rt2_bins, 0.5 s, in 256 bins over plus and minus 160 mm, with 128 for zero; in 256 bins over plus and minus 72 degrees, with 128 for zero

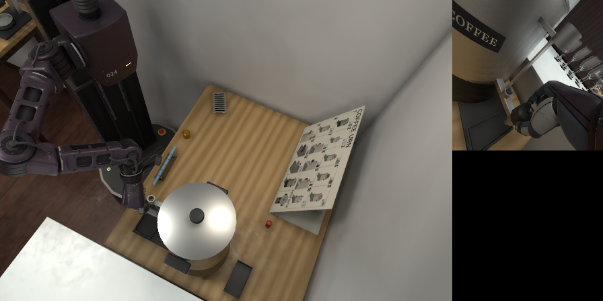R 489 -208 184, 0 0 -100, 78 -62 0, 18, tips 12 18 104, 13 60 105, 6 38 53, -9 35 48, -18 35 43. Base. Camera 861 -264 1152, -31 35 -88, 68 73 5

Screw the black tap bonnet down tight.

0 128 127 128 128 127 118 243 128 128 128 128 128 128 128 128 128 128 129 127 128 128 128 128 128 128
